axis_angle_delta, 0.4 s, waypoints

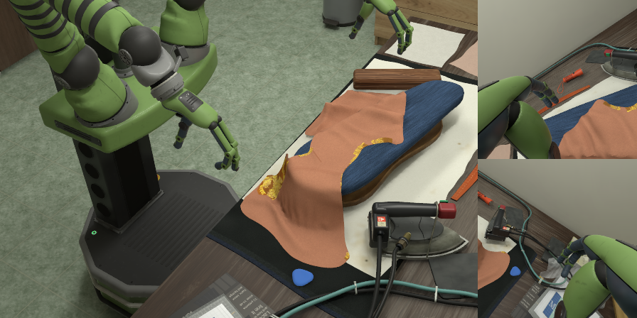R 607 -396 377, 0 0 -100, 100 0 0, 109, tips 15 -28 141, 20 110 144, 5 82 139. L 680 240 320, 0 0 -100, -100 0 0, 118, tips 15 27 141, 23 -110 144, 6 -110 144. Camera 1257 -1118 1199, -47 59 -66, 82 57 -7

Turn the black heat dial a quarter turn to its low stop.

right position: 0.0 0.0 0.0; rotation: 0.08 -0.93 -0.37 0.1; gripper: 8.5; thumb: 0.0 0.0 0.0; index: -0.5 0.0 0.0; middle: 0.2 -4.8 -5.6
left position: 0.0 0.0 0.0; rotation: -0.10 -0.92 -0.39 0.1
